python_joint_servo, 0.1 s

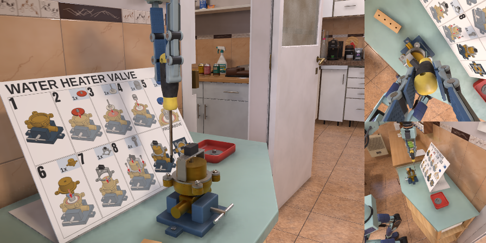R joints -1 30 39 65 -18 92 -21, 516 226 1119, -1 0 -100, 84 -54 -1, 31. Torso joints 284. Base. Camera 240 718 1157, 44 -87 -23, -90 -44 -3
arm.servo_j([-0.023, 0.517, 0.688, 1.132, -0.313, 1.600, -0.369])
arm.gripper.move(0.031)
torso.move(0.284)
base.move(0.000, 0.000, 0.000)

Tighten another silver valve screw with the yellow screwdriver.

arm.servo_j([-0.044, 0.541, 0.738, 1.121, -0.346, 1.600, -0.580])
arm.gripper.move(0.022)
